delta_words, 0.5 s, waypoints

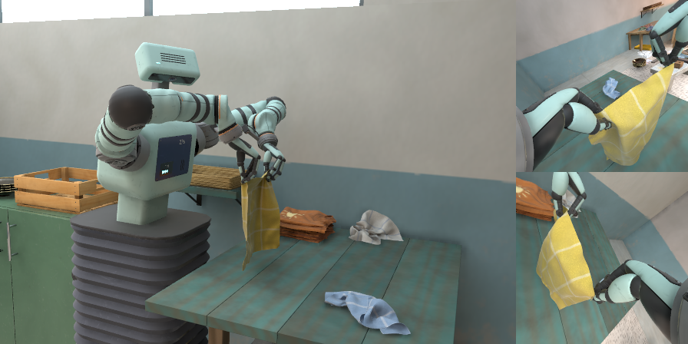R -29 231 1277, -10 99 -1, 99 10 9, 0, tips 10 37 105, 18 39 105, 4 36 104. L 38 253 1439, -29 88 -37, -82 -3 57, 0, tips 12 -37 104, 18 -41 105, 3 -38 104. Base. Camera 1324, 0 16 99, 100 -3 0

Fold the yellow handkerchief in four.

R left 19 down 16 away 3 tipnear 1 cw 4 tipleft 4t508539475i495475484m501489493 L left 9 up 9 away 14 tipaway 9 cw 1 tipright 1 open 1t507463475i495527483m502511492 B500500500
